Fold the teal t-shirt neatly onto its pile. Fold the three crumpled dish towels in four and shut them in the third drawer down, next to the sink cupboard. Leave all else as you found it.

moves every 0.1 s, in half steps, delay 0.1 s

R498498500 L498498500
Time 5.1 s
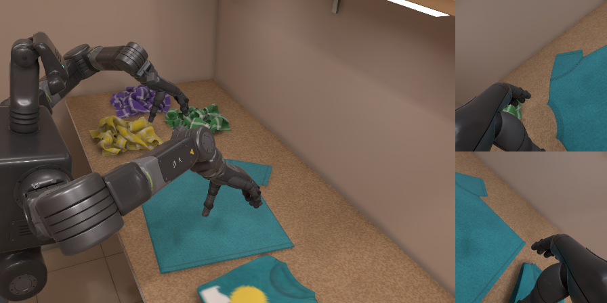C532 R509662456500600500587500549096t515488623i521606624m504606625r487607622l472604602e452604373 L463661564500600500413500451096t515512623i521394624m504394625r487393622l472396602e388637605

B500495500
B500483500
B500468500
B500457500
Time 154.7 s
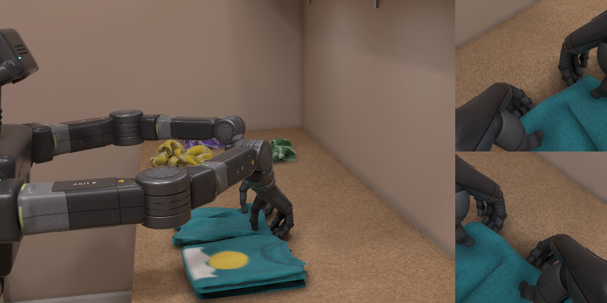C516 R516641574466593514589527536036t515524624i521573626m504576625r488575621l472576609e468588491 L511641602475593473404474497037t515477624i521426625m504424625r488424621l472424609e425590641

R492502496498500505500t501513497i500493499m500496500l500497500 L492502496499500504500t501490498i500504499m500501499
R491500499t501515496i500492499m500495500r500498500l500498500 L492502496499500504500t501483496i500508498m500504499r500504500
R493500498499500503500t501513497i500493499m500495500r500498500l500497500 L492502496499500504500t501481495i500510498m500505499l500502500
R493500498499500503500t501510497i500493498m500495499r500497501l500497500 L492502496499500504500r499502500
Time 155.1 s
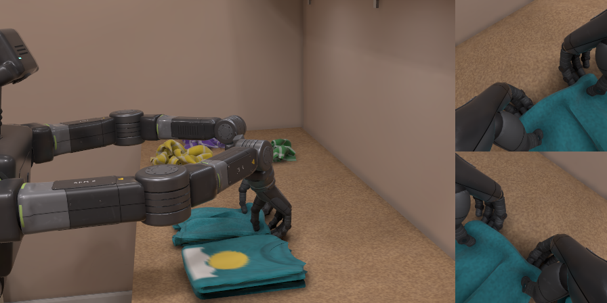C516 R515641574464592513589529536018t516536622i521566624m504572624r488570621l472572609e468588492 L511641602473593473404472497026t516470623i521431624m504427625r488430622l472428609e425590640

R494500496499500503500t501507498i499494499m500496500r500496501l501496500 L494502496499500504500t501491497i500506499m500504499r499503500l500503500
R492500496499500504500t500506498i499493499m500496500r500496500l501496500 L495502498499500504500t501493498i500505499m500504499r500504500l500503500
Rt500507498 L493502498499500504500i500505499m500503500l500503500
R495502498499500503500t501508497i500493498m500497499r499497500l500497500 Lt500494498i500505499m500503500r500502500l500502500
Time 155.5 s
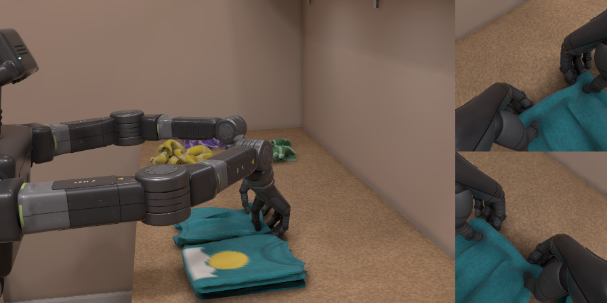C516 R515641574462592512588531536008t516542621i520563624m504567624r488565622l473567609e468588492 L510641602471592473405469497010t516459620i521437624m504432624r487434621l472431609e426590640

R493500498499500503500t501509497i500492498m500497499 L492500496501500504500t500493498i500506499r500502500l500502500
R493500498499500503500r500498500l500498500 L492502496m500503500l500502500
R494500496499500503500 L495502498499500504500i499506499r500502501l500502500e504494494
Rm500497500r500498500l500499500 Lt501492498i499507499m500503500l500502500
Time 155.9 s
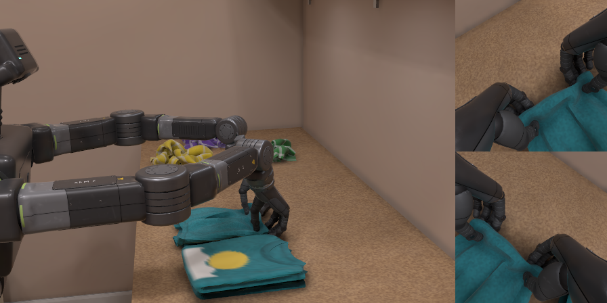C516 R514641574461591511587533535006t516542621i521562625m504565624r487563621l473564609e468588493 L509641602469591473406467497008t516459621i521437624m504434624r488436621l472434609e426590640

R497500497t501509497i500491498l500499500 L495500498m500503499r500502500l500502500
Lt501491497i500508498m500504499r500502500l500502500
Rt500510496i500491497m500497499r500498500l500499500 Lt501490496i500509497r500502500l500502500
R495500498t500511496i499490497l500498500 Lm500504499r500502500l500502500
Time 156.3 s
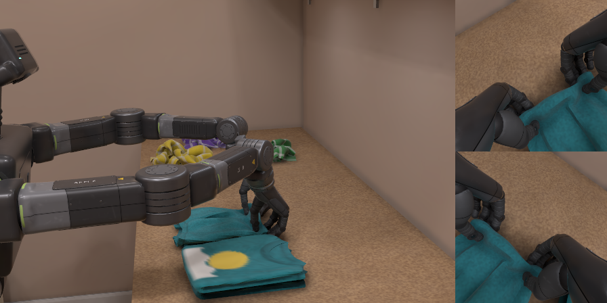C516 R514642574460591511587534535006t517542621i521562625m504564624r487561622l473563609e468588493 L509641602468591473406466497007t516458621i521438625m504435624r488438621l472436609e426589640

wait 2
Rt501512496i500490497
Rr500498500
Rm500497499
Rm500496499l500499500 Lr500501500
Ri500489496
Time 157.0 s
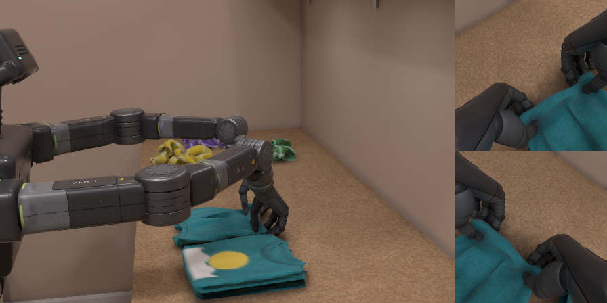C516 R513642574460591511587534535005t517542622i521562625m504563624r487559622l472560609e468588492 L509641602468591473406466497005t516458621i521438625m504437624r488440622l472438609e426589640

Rt500512495
Rr500498500
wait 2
R495488498 L495488498501500497500
R494476496501500497500 L491474499501500496500
R494464496502500495500t500510496i499490497m500497499 L491462499501498496500t500493497i500507498
R494456496502500495500t499504499i499494499m500499500 L491458499501500496500t500499500i500504499m501500500l500501500
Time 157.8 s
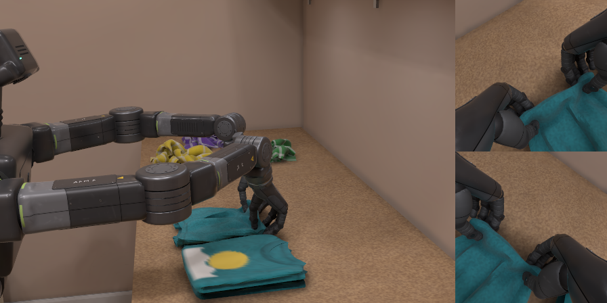C516 R513639574461591511588533535005t517542622i522562625m504563624r487559622l472560609e468587492 L508638602470591473405468497005t516458621i521439624m504437624r488440622l472438609e425588641

R493454494502500495500t499502500i499495499 L491456499500500494500t499500501i500503500
R493458494502500495500t499503499i500494498l500499500 L491456499500500494500
R496462495502500495500r500498499 L493460498501500496500r500501500
R496470495 L493468498t500497499i499504499m500501500r500502500l500501500
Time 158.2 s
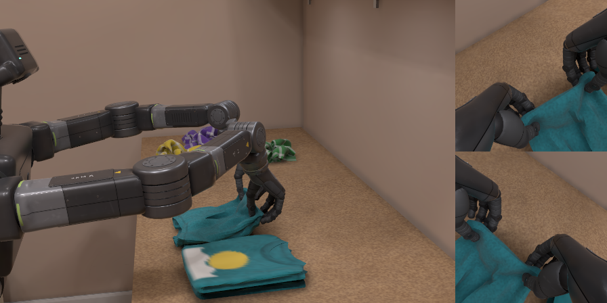C516 R512630573465593513589529536006t516540623i521561625m504563625r487558622l472559609e469582488 L506629602474593473404472496007t516460623i521439625m505437624r488441622l472439609e422585643

R496480495502500499500 L495482498499500498500t500496499
R499492496
L499498498m499502500
Li500504499l500501500
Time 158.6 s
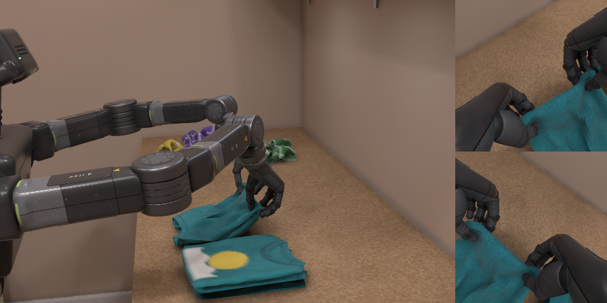C516 R512627573465593514589528536006t516540623i522561625m504563625r487557622l472559609e469581487 L506627602475593473404473496007t516460623i521439625m505437624r488442622l472440609e421584644

Lr500501500
Lt500496499
hold
R497494497 L497494497r500501500
R490480495501500497500e500484494 L488480496501500497500i500505499l500501500
R481462494502500495500 L480464497501500496500m501502500
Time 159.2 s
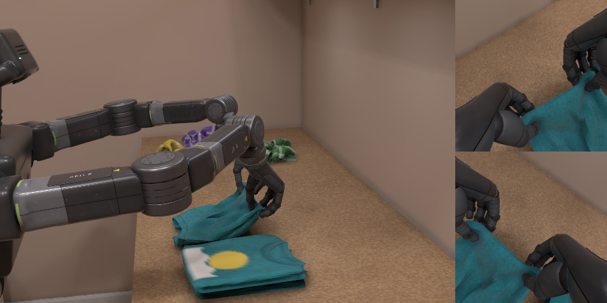C516 R512627573465593514589528536006t516540623i522561625m504563625r487557622l472559609e469581487 L506626602474593473404472496006t516460623i521440625m504438625r488443622l472441609e422583644

R476454492502500495500 L477454496501500496500t500495499
R478454491502500495500 L477452496501500496500t500495498r500501500e486476509
R480452492502500495500 L477454496501500496500t500494498i500505498m500502499l500501500
R478450493502500495500 L477450496500500494500
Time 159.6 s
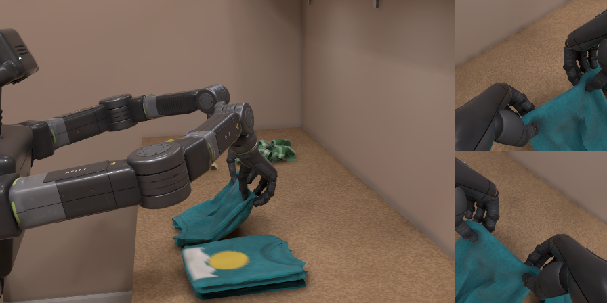C516 R508618572469594515590524536006t516540623i522561625m504563625r487557622l472559609e468575483 L502618601478594473403476496006t516460623i521440626m504439625r488444622l472442609e418580647

R478446491502500495500 L476446494500500494500r500501500
R478442491502500495500 L478442493500500494500
R478438491502500493500 L478440493502500493500
R479436489502500493500e491466488 L476434494502500493500
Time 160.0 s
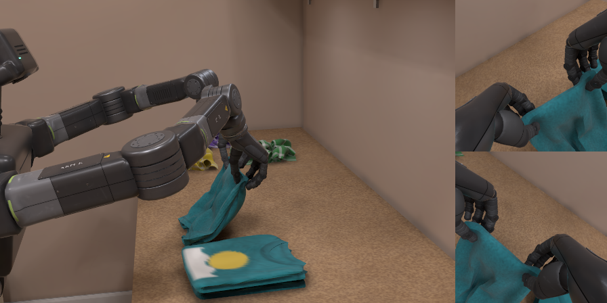C516 R503607571473595517591519537006t516540623i522561625m504563625r487557622l472559609e467569479 L497607600482595473402481496005t516460623i521440625m504439625r488444622l472443609e414575650

R477426489504498492500e489460487 L476426492501500491500e486468503
R476418487504498492500e489458487 L477420489501500491500
R480418486504500492500 L479418489501500491500
R486424484505500490500 L484424485499500492500
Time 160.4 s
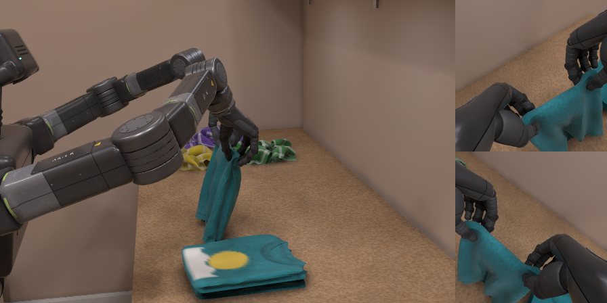C516 R499591569479596519592513538006t516540623i522561625m504563625r487557622l472559609e465561476 L493592599489596474401487496005t516460623i521440625m504439625r488444622l472443609e411569651

R495438481504500492500 L493436481499500492500
R507452472504498492500 L506450475501500491500
R525462457502498495500 L524460459502498493500
R538464441502498495500 L537466444500498494500e535468457
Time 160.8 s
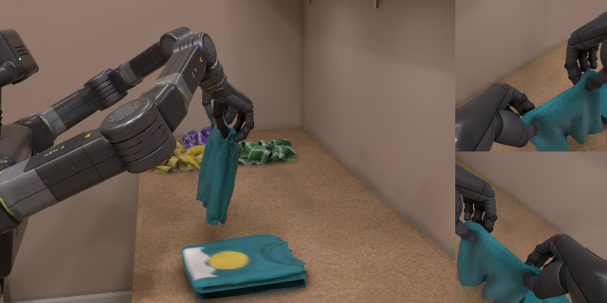C516 R498578566485597521592506538006t516540623i522561625m504563625r487557622l472559609e463556473 L491578596495596474400494496005t516460623i521440625m504439625r488444622l472443609e411564649

R549470431502498495500 L545470430500498494500e543472448
R554476427502496495500 L550474426500496494500t501492497i499506498m500503499e546476440
R555482429502496495500 L550482428501496496500t501490497i499507498
R551488437 L549488435501498496500t501488496i499508498m500504499
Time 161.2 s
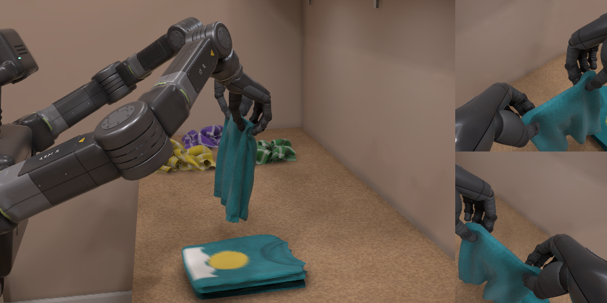C516 R509572552488597523592502540006t516540623i522561625m504563625r487557622l472559609e462556464 L501572582500596474400498494005t516460623i521440625m504439625r488444622l472443609e420558637

R548490444501498497500e496504478 L545490443501498496500t501487495i499510497
R542494451 L540494451t501485494i499511496m500505498
R539494454 L537496455499498498500t502484494i500512496m500506498r500501500
R536496459 L536496459
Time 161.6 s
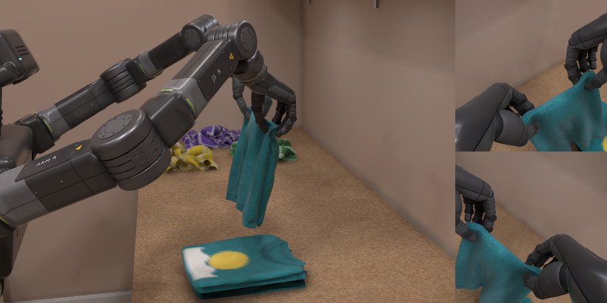C516 R520570539489597523591500542006t516540623i522561625m504563625r487557622l472559609e462558459 L512570569501597474400500492004t515458623i520440625m504439625r488444622l472443609e429555624

R536496459500498500500 L537496461499498498500
R535496462 L533496462t501486494i499511496l500501500
R534496464 L530498466500498500500t501484493i499512496r500501500
R531496467499500498500 L531498467t501487495i499511497
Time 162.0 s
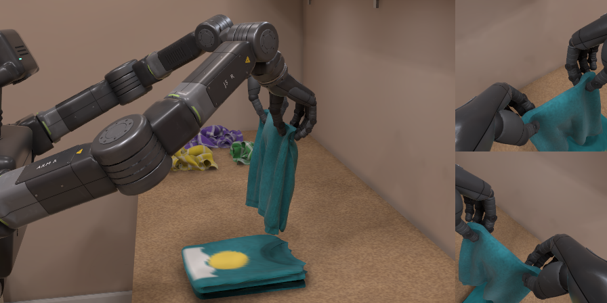C516 R528570530488597523590500543006t516540623i522561625m504563625r487557622l472559609e462559459 L520570560502596474400500491003t516458623i522440626m504439625r488445622l472443609e434555612

R530498470 L530498470501498497500t501489496i499510497m500505498
R526498473 L526496473501498497500t501487495i499511496
R514498486 L514496486t501484494i499512496m500506498r500501499l500501500
R503496497 Lt501490496i499509497m501504498
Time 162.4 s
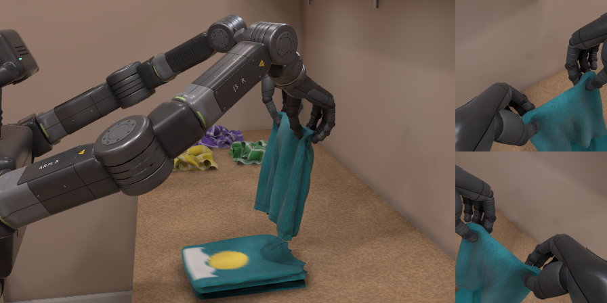C516 R535570523489597523590500543006t516540623i522561625m504563625r487557622l472559609e463560460 L527570553502597474400500490003t516459624i521441626m504440625r488446622l472444609e438554598

Lt500492497i499507498m501504499
Lt500493498m500503499
L496498501
R497498499500498500500 Li500507498
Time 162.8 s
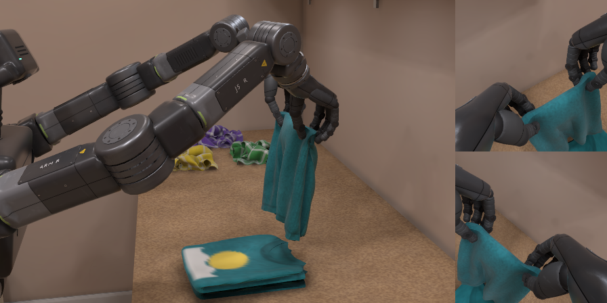C516 R536570523489597523590500543006t516540623i522561625m504563625r487557622l472559609e463560461 L528570552503597474400500490004t516459624i521441626m504440626r488446621l472445609e438554597

L496498501r500501500
R496498501500500500500 L495498504
hold
hold
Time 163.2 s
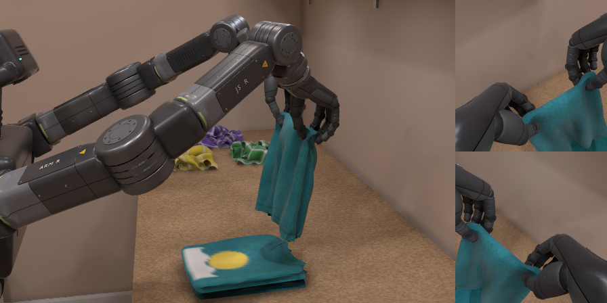C516 R536570523489597523590500543006t516540623i522561625m504563625r487557622l472559609e463560461 L528570552503597474400500490004t516460624i522441626m504440626r488447622l472445609e438554597

hold
hold
hold
hold
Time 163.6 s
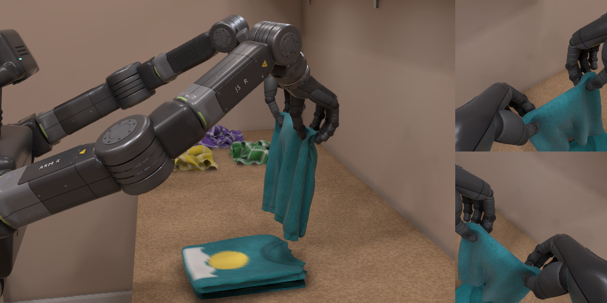C516 R536570523489597523590500543006t516540623i522561625m504563625r487557622l472559609e463560461 L528570552503597474400500490004t516460624i522441626m504440626r488447622l472445609e438554598

hold
hold
hold
hold
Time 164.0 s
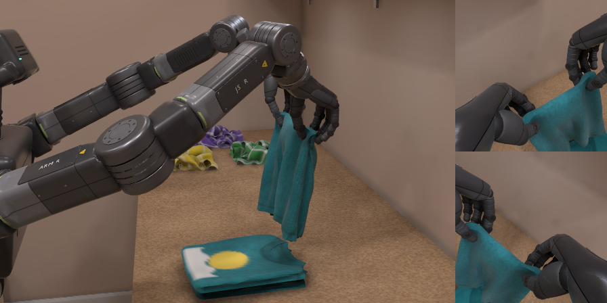C516 R536570523489597523590500543006t516540623i522561625m504563625r487557622l472559609e463560461 L528570552503597474400500490004t516460624i522441626m504440626r488447622l472445609e438554598

hold
hold
hold
hold
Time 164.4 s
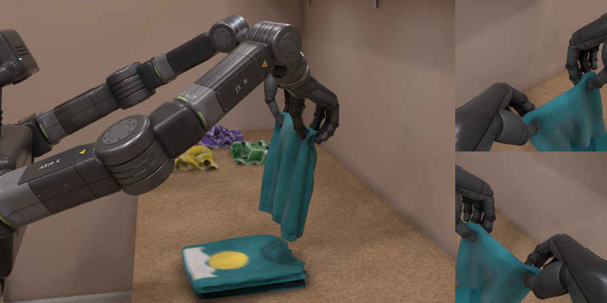C516 R536570523489597523590500543006t516540623i522561625m504563625r487557622l472559609e463560461 L528570552503597474400500490004t516460624i522441626m504440626r488447622l472445609e438554598

hold
hold
hold
hold
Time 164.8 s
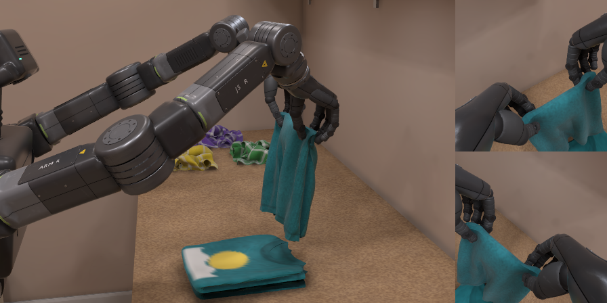C516 R536570523489597523590500543006t516540623i522561625m504563625r487557622l472559609e463560461 L528570552503597474400500490004t516460624i522441626m504440626r488447622l472445609e438554598

hold
hold
hold
hold
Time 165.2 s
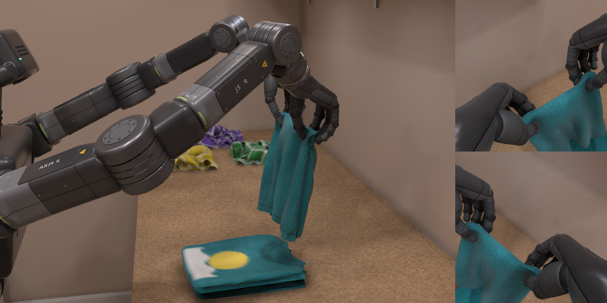C516 R536570523489597523590500543006t516540623i522561625m504563625r487557622l472559609e463560461 L528570552503597474400500490004t516460624i522441626m504440626r488447622l472445609e438554598

hold
hold
hold
hold
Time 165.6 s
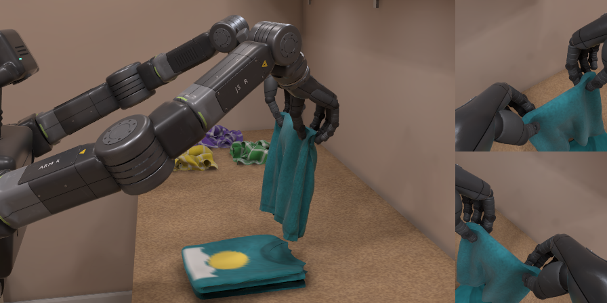C516 R536570523489597523590500543006t516540623i522561625m504563625r487557622l472559609e463560461 L528570552503597474400500490004t516460624i522441626m504440626r488447622l472445609e438554598

R515504507501500497500 L514506508499500498500
R532510512 L530512512
R532516512501500496500 L530518512501500497500t500491497m501504499
R520518508t500507498i499494499m500498500 L521518510501500496500t501489496i499509497m501505498
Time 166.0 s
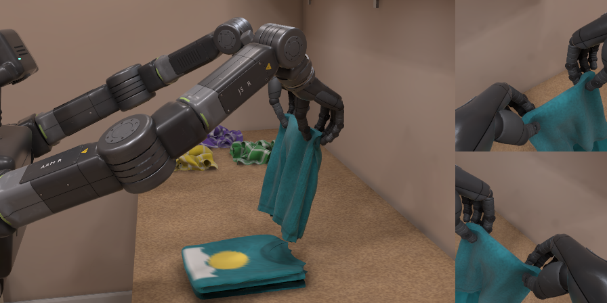C516 R540571524490597524590499543006t516540623i522561625m504563625r487557622l472559609e464560465 L531571553503597474400501490004t516460624i522441626m504440626r488447622l472445609e439556594

R503520501502500495500t500505499i499495499m500499500 L504520505500500494500t500491497i499508497m500504498
R489522498502500495500 L489522500500500494500l500501500e499512543
R476524494502500493500t500506498i500493498m500498499l500499500 L476524498502498493500t501489496i499509497m500504498e493510558
R465524492504500492500e494522438 L464524494501500491500t501487495i499510497m500505498e492506565
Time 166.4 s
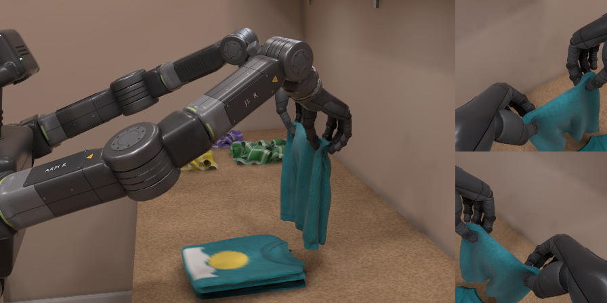C516 R542576524493597525590496543006t516540623i521561626m504563625r487557622l472559609e465564462 L534577554507596475401504490004t516459624i521441626m504440625r488447622l472445609e440558598

R458520490504500494500t500508497i500492498m500497499e487518436 L457520492500500494500t501485494i499511496
R453514487504500494500t500510496i499491497 L452512490500500494500t501484494i499512496m501506498
R448510487504500492500t500512496i499490497m501496499 L446508488499500492500t502482492i500513495
R443510485504500492500t501514494i499489496r501499500 L445508488501500491500
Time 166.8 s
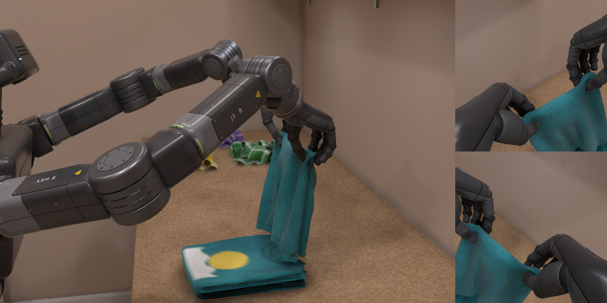C516 R535581522498596527590490543005t516541623i522561626m504562625r487557622l472558609e462568448 L526581552512596475401510490003t515459624i521441626m504440626r488447621l472446609e437559611

R443512485504500494500t501516494i499488496m500495499 L445512488501500491500t501484494i499512496
R443516485504500494500m500495498r500498500l500499500 L442516487501500491500t501483493i499513495m500507497e485498533
R444520486504500492500 L444522486499500492500t501484494i499512496m500506497e483494530
R444524486504500492500i499487496 L445524488499502492500t501482493i499513495m500507497e484496527
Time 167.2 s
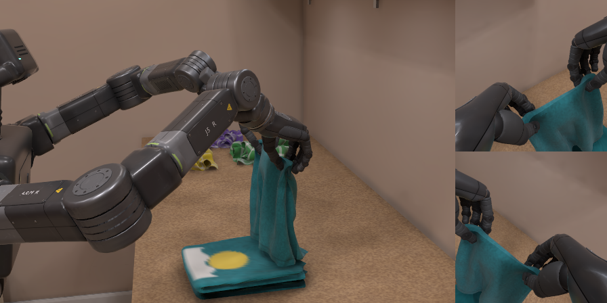C516 R523585519504595530589483542004t516542623i521561626m504561625r488557622l472558609e456572435 L515584549520595476402518490003t516458624i521441626m504440626r488447622l472446609e433559620

R444530486504500492500 L445530488502502493500t501485494i499512496m500506497e490508525
R446530486505500492500t501516493m500495498 L446530488501500491500t501487495i499511496m500505498e492508520
R448532485505498492500i500486495r500498500l500499500 L449532489501500491500t500493498i499508498m500504499r500501500
R450536486504498492500 L449536489501500491500
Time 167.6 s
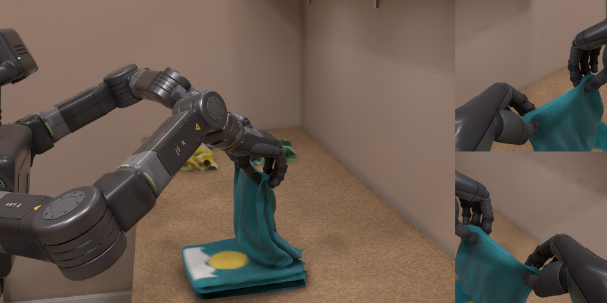C516 R512591516510594533588476542004t516542623i521561626m504561625r487556622l472557609e449577424 L504591546526594476404525490003t516458624i521440626m504440626r488447621l472446609e430559625

R454534489504500492500 L454536489501500491500
R456536491504500492500 L456538491502500493500t500491497m500505498r500501500l500501500
R460538489504500492500t500510496i499490496m500496498 L459536492502500493500i500509497
R462540490502500495500t499508497i499491497m500497499 L461538491502500493500r500501500
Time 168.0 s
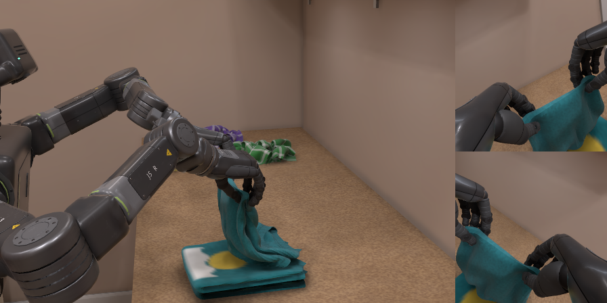C516 R502599513516592536586469541004t517542623i522561626m504561625r487555622l472556609e442582416 L494599543532592477405531490004t516460624i521441627m504440626r487447622l472446609e430562627

R465538492502500495500t499506498i499492497 L465538492500500494500e506512498
R468536493504500492500t499506498i499492498 L468538493500500494500
R468536493504500492500t499506498 L468536495502500493500
R472534493502500495500 L470534494500500494500
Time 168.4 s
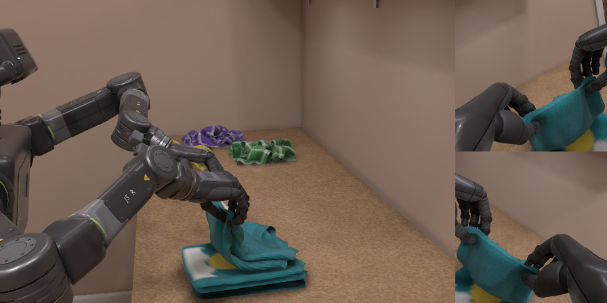C516 R495608511521590538584463540005t517541623i522561626m504561625r487555622l472556609e435586410 L487608541537590478407536490004t516460624i522441626m504440626r487448622l472447609e431565627

R475532494502500495500 L475532494500500494500
R477530496 L477532496501500496500
R479528495501500497500 L480530497501500496500
R479528495502500495500 L480530499501500496500e508514493
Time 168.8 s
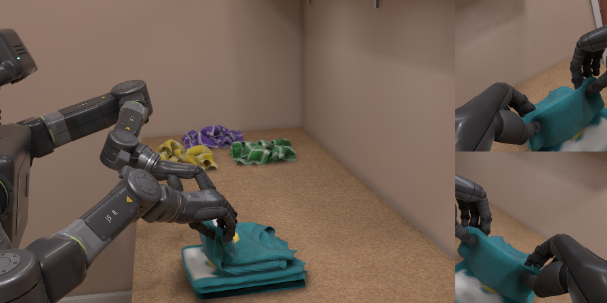C516 R490615510524588540583460539005t517541624i521561626m504561625r487555622l472556609e430589407 L481615539541588478409540491004t516460624i522441626m504440626r487448622l472447609e433570626

R482530496502500495500 L480528497501500496500
R484526497 L482524498501500496500
R489514500499500498500 L489516500
hold
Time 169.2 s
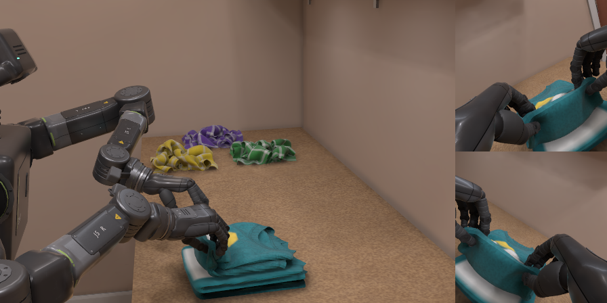C516 R486622508527587541581457539005t517541624i521561626m504561625r487555622l472556609e426591405 L478622538544587478410543491004t516460624i522441626m504440626r487448622l472447609e435574624

R498498501
hold
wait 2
L499496503
L499496504
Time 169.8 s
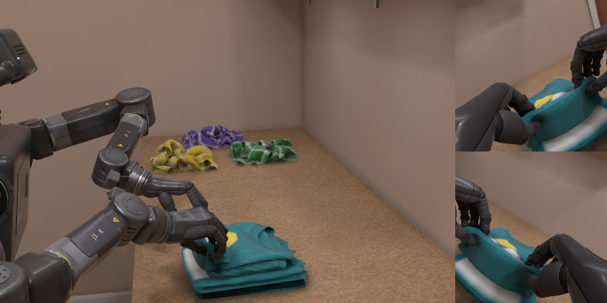C516 R486622508527587541581456539005t517541624i521561626m504561625r487555622l472556609e426591405 L478623538544587478410544491004t516460624i522441626m504440626r487448622l472447609e435574624

hold
hold
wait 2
R491502499 L491502499
R484506497 L484508497
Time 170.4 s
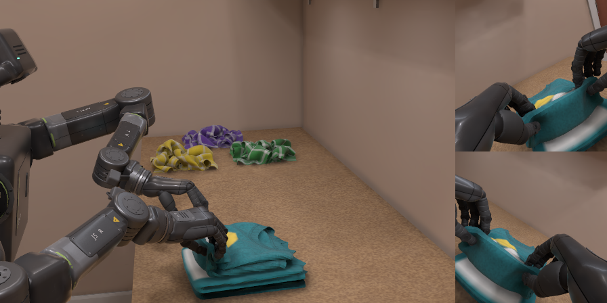C516 R486622508527587541581456539005t517541624i521561626m504561625r487555622l472556609e426591405 L478622539545587478410544491004t516460624i522441626m504440626r487448622l472447609e435574624

R482510496 L480510497
R482510496 L480508497
R482510496 L480510497
R482508496 L482510498
